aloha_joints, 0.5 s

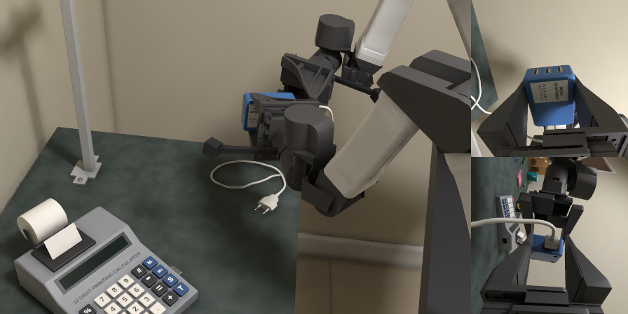R joints 6 33 133 -79 17 91, 402 -84 203, 19 98 1, -3 -1 100, 45. L joints 31 31 128 -64 57 -95, 495 -26 202, 44 -90 -8, 0 -9 100, 62. Camera 289 794 746, 22 -77 -60, -95 -31 5
[0.540, 0.539, 2.230, -1.108, 0.996, -1.661, 0.82, 0.113, 0.577, 2.320, -1.374, 0.303, 1.589, 0.60]

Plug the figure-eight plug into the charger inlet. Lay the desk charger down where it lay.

[0.551, 0.530, 2.235, -1.015, 1.038, -1.637, 0.69, 0.041, 0.621, 2.267, -1.374, 0.302, 1.618, 0.60]
